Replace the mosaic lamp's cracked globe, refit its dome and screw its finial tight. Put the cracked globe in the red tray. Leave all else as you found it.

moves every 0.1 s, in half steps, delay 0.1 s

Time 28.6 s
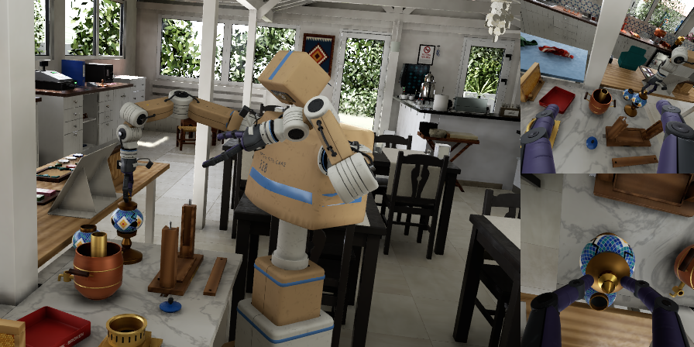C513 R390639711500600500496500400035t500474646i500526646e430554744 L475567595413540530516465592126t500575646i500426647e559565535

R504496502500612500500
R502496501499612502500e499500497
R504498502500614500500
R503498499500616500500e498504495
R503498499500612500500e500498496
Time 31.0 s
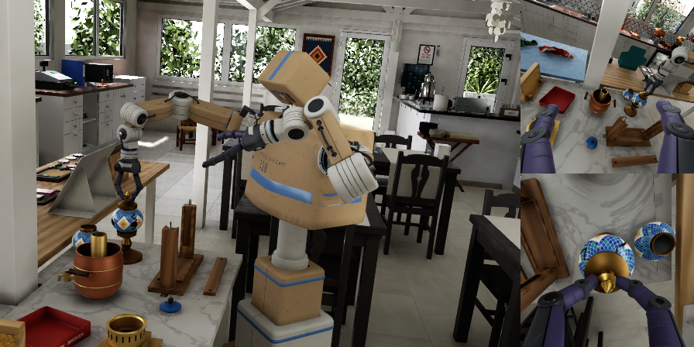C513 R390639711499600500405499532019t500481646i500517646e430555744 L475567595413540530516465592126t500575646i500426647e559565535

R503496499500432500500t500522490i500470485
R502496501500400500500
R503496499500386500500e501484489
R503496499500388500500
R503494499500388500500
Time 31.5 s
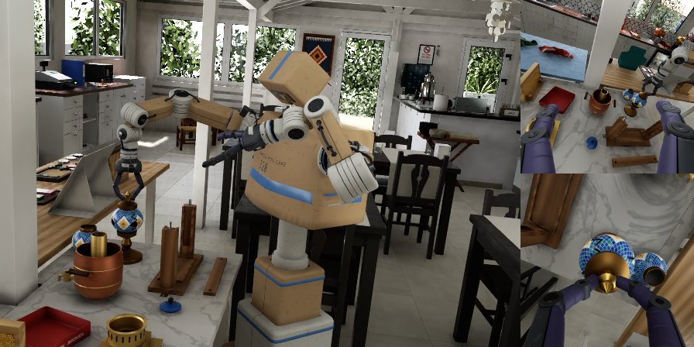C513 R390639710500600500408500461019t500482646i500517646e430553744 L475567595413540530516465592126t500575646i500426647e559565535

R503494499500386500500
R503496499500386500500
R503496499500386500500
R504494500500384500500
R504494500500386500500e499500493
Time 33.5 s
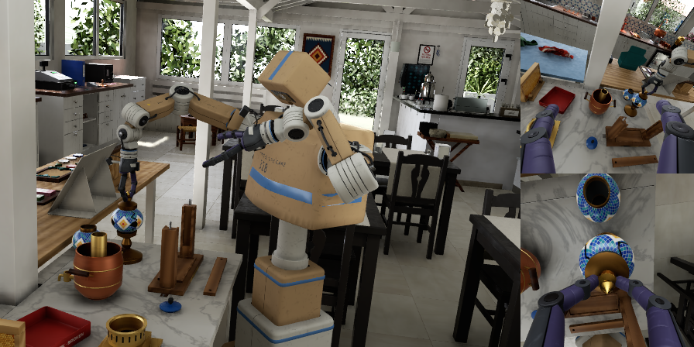C513 R390639710500600501516499599019t500482646i500517646e430550742 L475567595413540530516465592126t500575646i500426647e559565535

R502494501499386502500
R502496501499386502500
R502494501500414500500
R502494501500456500500
hold
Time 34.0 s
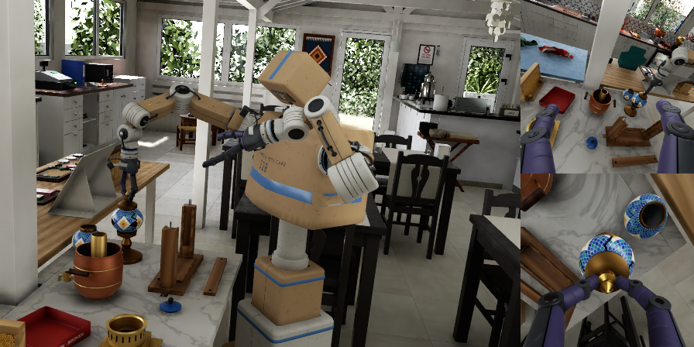C513 R390639711500600501432499573019t500482646i500517646e431549742 L475567595413540530516465592126t500575646i500426647e559565535

hold
Rt500516493i500477489
Rt500506498i500492497
Rt500499500i500501500
Rt500497500i500503500
Rt500496500i500505500
Rt500494500i500507500
hold
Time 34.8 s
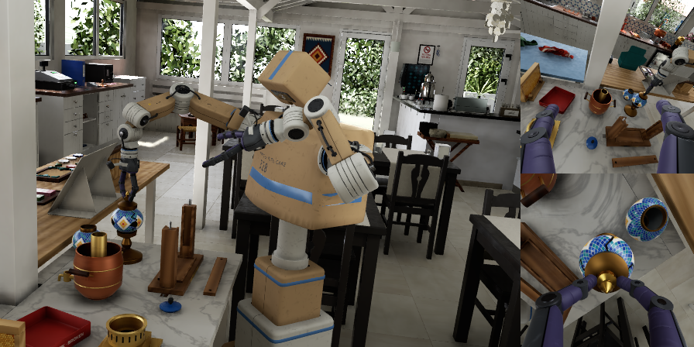C513 R390639711499600500430499572025t500478646i500520646e431549742 L475567595413540530516465592126t500575646i500426647e559565535

Rt500498500
R504498502500508500500i500501500
R502498501500546500500
R503498499500586500500
R504496500500608500500
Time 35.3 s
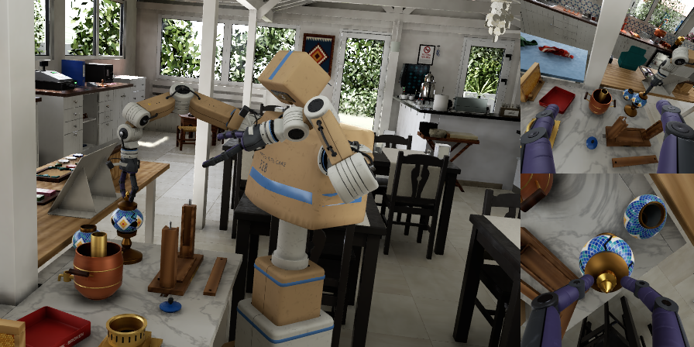C513 R390639711499600500440499580035t500474646i500526647e431549742 L475567595413540530516465592126t500575646i500426647e559565535

R504496500500610500500
R502496501500612500500
R502498501500612500500e496510494
R502498501500612500500
R503498499500612500500e497504492
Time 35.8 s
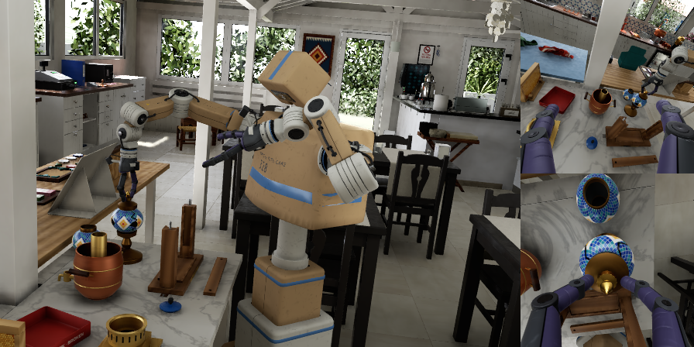C513 R390639711500600501536499593035t500474646i500526647e430553743 L475567595413540530516465592126t500575646i500426647e559565535

R504498500500610500500
R504496500500610500500e499498493
R504496502500610500500
R503496499500612500500e497502492
R502498501500610500500e497502492
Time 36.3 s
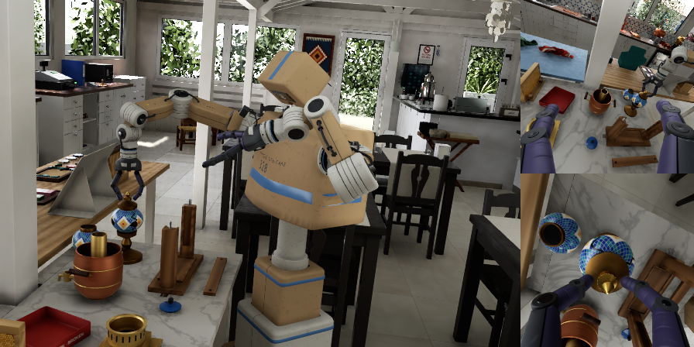C513 R390638710500600500599499517035t500474646i500526647e430554743 L475567595413540530516465592126t500575646i500426647e559565535

R503498499500612500500e499498493
R504498500500612500500e500498496
R504496500500610500500
R504496502500612500500e499502497
R502496501500612500500
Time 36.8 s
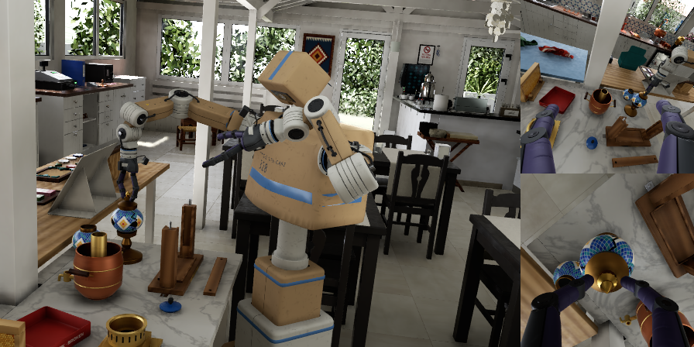C513 R390639710501600500567500425035t500474646i500526647e430554743 L475567595413540530516465592126t500575646i500426647e559565535

R503496499500610500500e498502495
R504498502500612500500e499500497
R504498500500612500500e500496496
R502498501500610500500
R503496499500612500500e499504497
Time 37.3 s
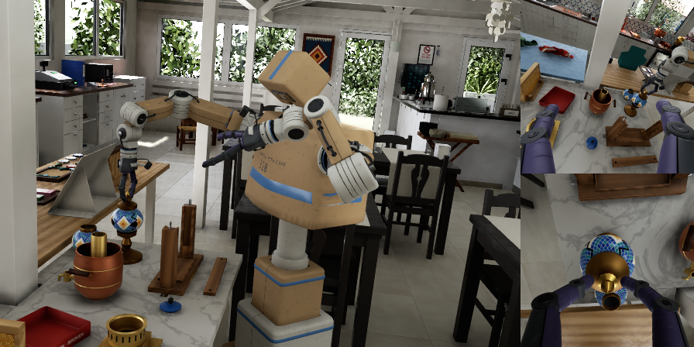C513 R390639710500600500471500404035t500474646i500526647e430554744 L475567595413540530516465592126t500575646i500426647e559565535

R504496502499612502500e501494498
R502496501499612502500
R504496500500610500500e498502495
R504498500500612500500
R503498499500604500500e498504495
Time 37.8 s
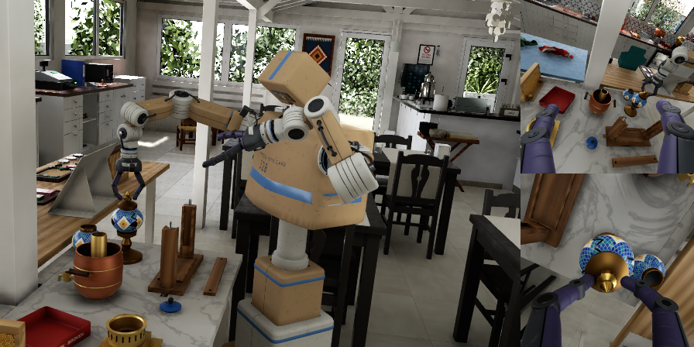C513 R390639710500600500403500476035t500474646i500526647e430554744 L475567595413540530516465592126t500575646i500426647e559565535

R502498501500568500500
hold
hold
hold
Rt500505500i500495500
hold
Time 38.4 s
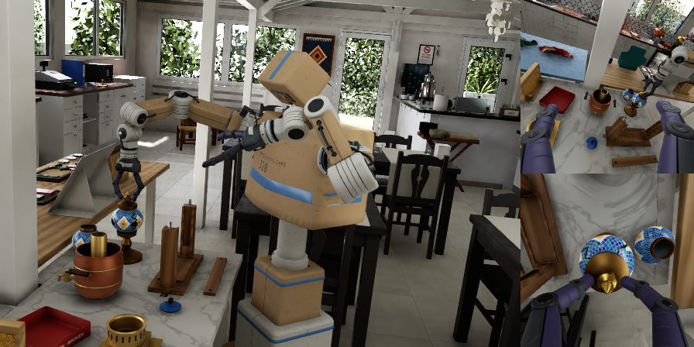C513 R390639710500600500403499525035t500474646i500526647e430555744 L475567595413540530516465592126t500575646i500426647e559565535

Rt500505500i500495500
Rt500505500i500495500
Rt500505500i500495500
Rt500500499i500495500
Rt500505498i500494498
